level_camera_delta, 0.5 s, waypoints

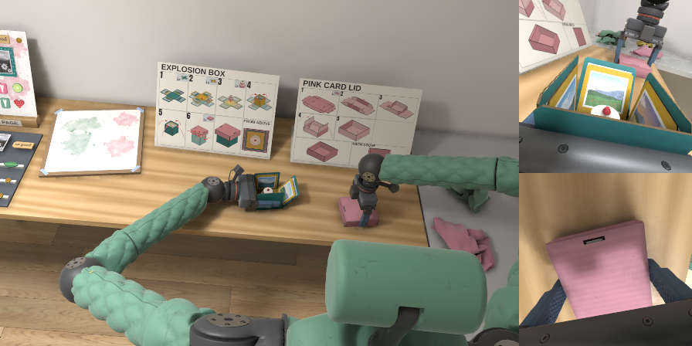R 408 1289 982, 0 100 0, 11 0 -99, 100. L 129 1277 1034, 98 14 12, 13 0 -99, 90. Base. Camera 1314, 5 75 66, 100 -6 0

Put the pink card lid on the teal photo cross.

R478439508499500509498 L500500500500500500499 B500500500
